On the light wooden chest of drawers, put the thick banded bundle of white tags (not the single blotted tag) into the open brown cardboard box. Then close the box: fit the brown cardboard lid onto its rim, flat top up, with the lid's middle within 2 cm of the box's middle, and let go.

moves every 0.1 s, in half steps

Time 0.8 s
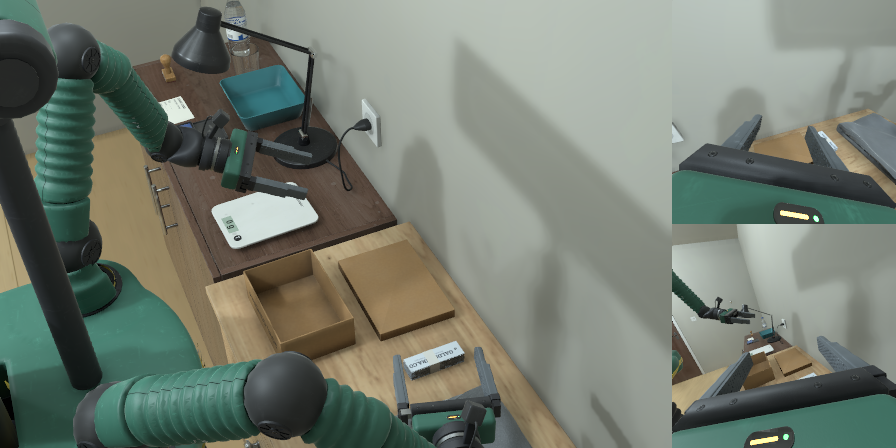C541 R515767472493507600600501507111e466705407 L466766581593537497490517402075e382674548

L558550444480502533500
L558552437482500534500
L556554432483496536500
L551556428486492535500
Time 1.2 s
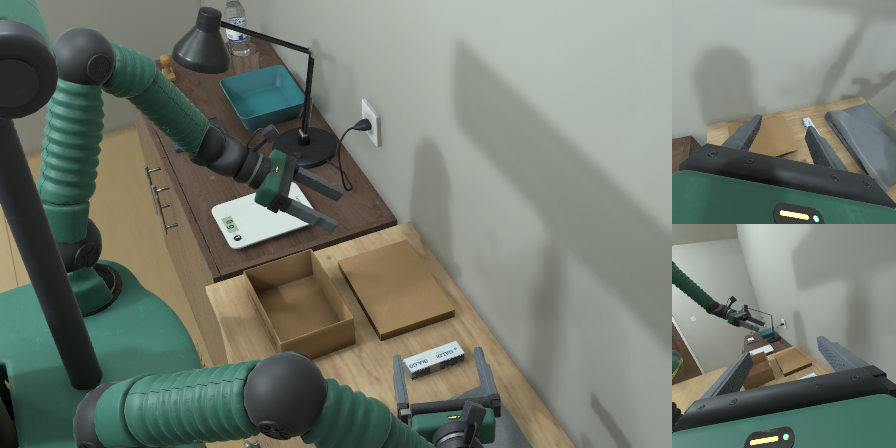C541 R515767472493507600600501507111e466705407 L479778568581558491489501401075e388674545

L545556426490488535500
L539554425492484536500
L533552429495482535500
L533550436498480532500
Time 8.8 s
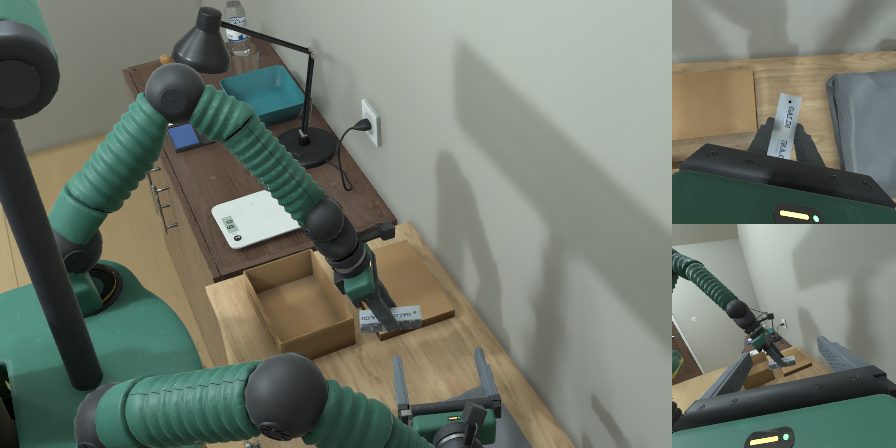C541 R515767471493507600600501507111e466705407 L497811534540592502505500400034e419692546

L394500548501490503500e453454483
L398500555501490503500e455460484
L402500561499488502500e458466481
L406500567500488500500
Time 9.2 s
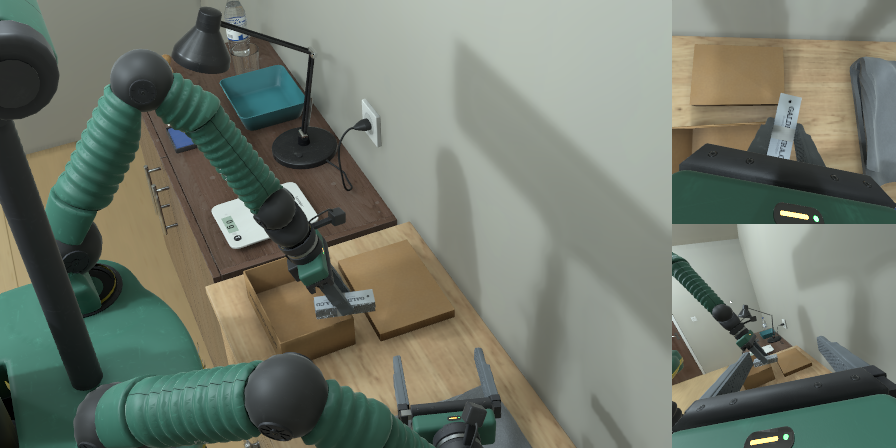C541 R515767471493507600600501507111e466705407 L477811545539592505513500401034e409682541

L408502573500490500500
L414504569501492503500e483486482
L420508564501494503500e491494494
L435512553
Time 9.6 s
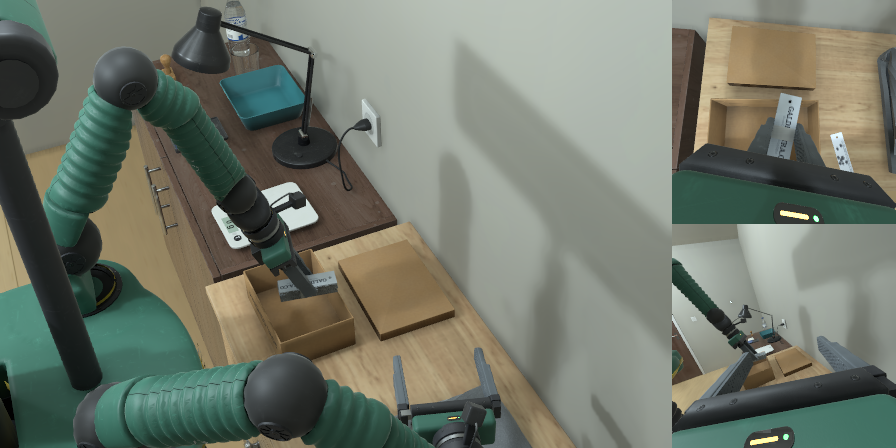C541 R515767471493507600600501507111e466705407 L460812559538592507518500402034e404678536

L452518539500498500500
L471516525
hold
hold
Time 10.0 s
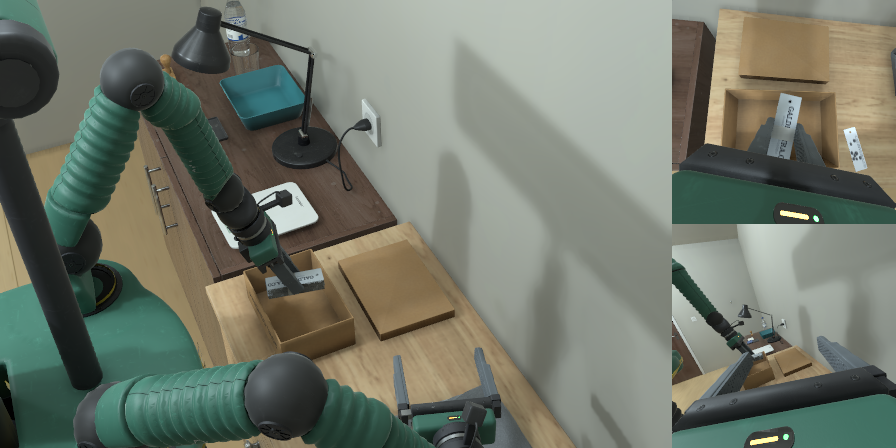C541 R515767471493507600600501507111e466705407 L455815563538592507519500402034e406680537

hold
hold
L498528499
L499556502
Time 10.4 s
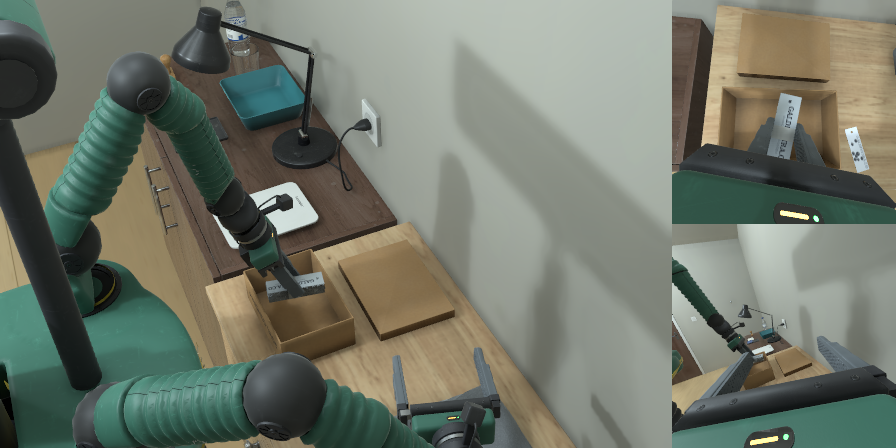C541 R514767471493507600600500507111e466705407 L455819563538592507519500402034e409681537

L500566504
L498562504
L497554503
L497544501
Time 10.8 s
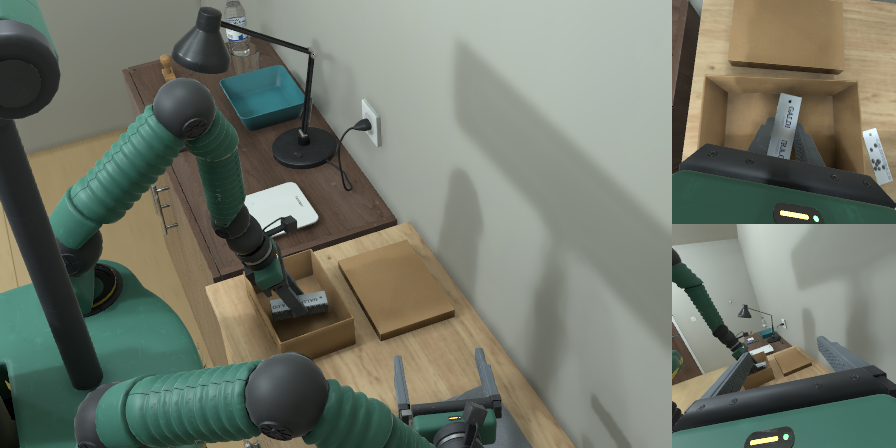C541 R515767471493507600600501507111e466705407 L455832564538592507519500402034e423693536

L497534501
L497526501
hold
L496502500
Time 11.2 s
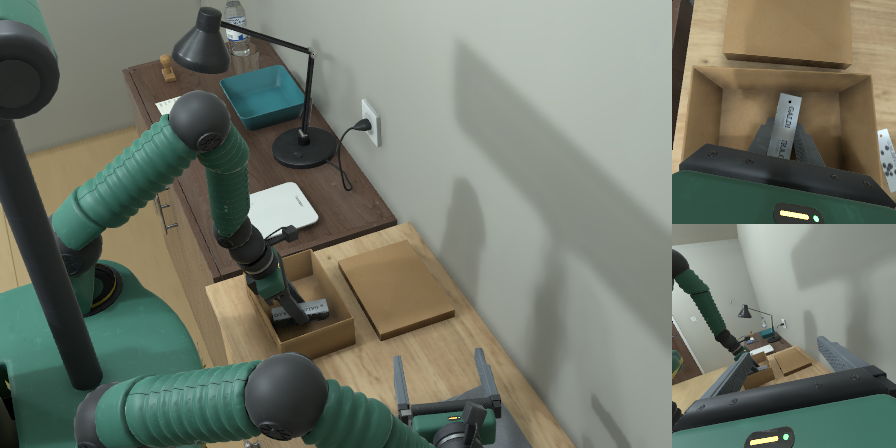C541 R515767471493507600600501507111e466705407 L455836564538592508519500402034e429699536

hold
L496498500500502500500
hold
hold
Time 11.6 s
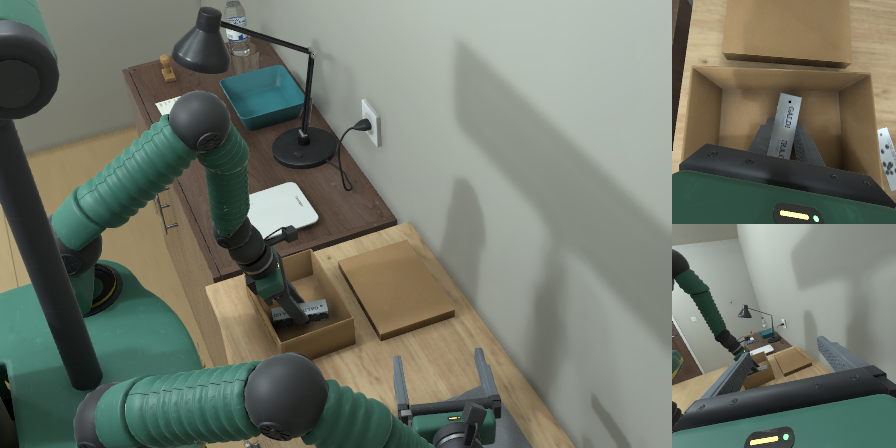C541 R515767471493507600600501507111e466705407 L455836564538592507518500402034e429699536

R510520513491510505460 L497500501500500500518
R525544523483520510460
R530556532477526514460
R531558534474528515460 L499494502
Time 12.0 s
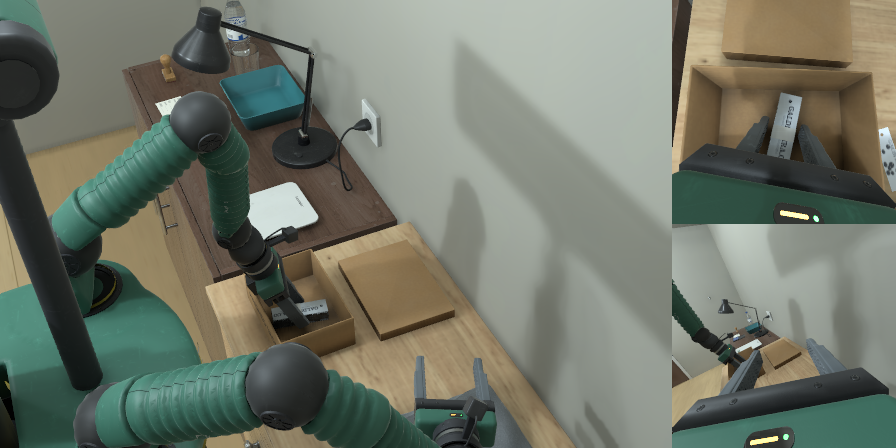C541 R520777476506519598599509493069e466704409 L455837564538592507518501402052e429699536

R528558537474528515460 L506482507
R526556541475528514460 L513468510
R521554545475528514460 L520452515
R517550548474530515467 L524442521
